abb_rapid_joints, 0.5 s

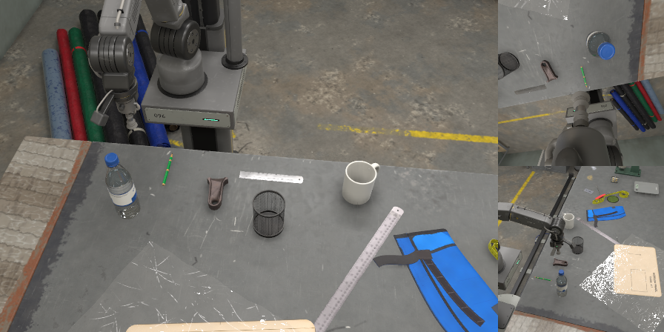R joints 15 11 19 93 -4 77 4, 504 8 297, 0 0 -100, 0 -100 0, 40. Torso joints 493. Base. Camera 1271 387 1104, -64 -9 -76, -13 99 -2
MoveAbsJ [15.4,11.3,18.9,92.5,-3.5,77.0,4.0], vmax, fine, tool0;
g_MoveTo 40.0;
Set_torso [492.8];
Set_base [0.0,0.0,0.0];

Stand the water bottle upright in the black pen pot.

MoveAbsJ [18.9,18.3,15.8,90.8,-5.1,71.6,-2.2], vmax, fine, tool0;
